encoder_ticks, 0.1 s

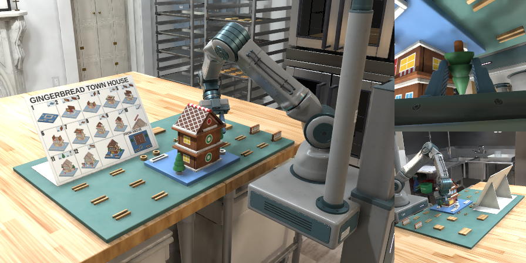R joints -36 46 -54 105 42 95 -6, 438 61 999, -56 35 -75, -53 -85 0, 33. Torso joints 554. Base. Camera -483 1089 1547, 66 -66 -37, -71 -71 0
1634,2577,1434,3237,2524,3134,1984,33,554,0,0,2048

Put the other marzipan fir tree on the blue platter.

1689,2565,1462,3323,2615,3193,2051,31,555,0,0,2048
